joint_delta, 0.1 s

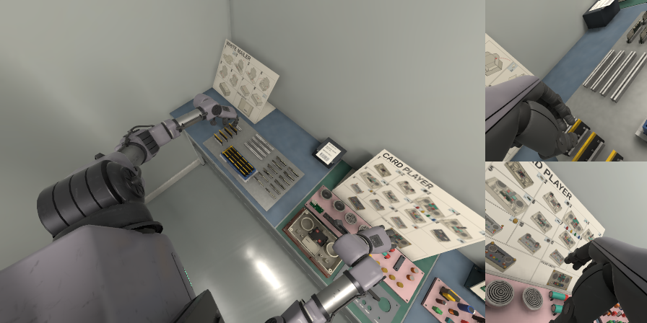R joints 12 -4 90 150 47 -156, 619 -189 138, 34 -19 -92, 88 -27 38, 96, tips 15 -12 123, 26 105 124, 5 106 125, -16 106 122, -40 102 103. L joints 0 49 78 67 -47 -29, 456 569 98, 2 -2 -100, -98 20 -2, 10, tips 15 -34 124, 22 -59 125, 5 -59 125, -11 -40 66, -27 -38 59. Torso joints 578. Base. Camera 193 51 869, 23 36 -90, 84 -55 0

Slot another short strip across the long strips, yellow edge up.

L524455473352530658501t500500500i500500500m500500500r500500500l500500500 B500500500
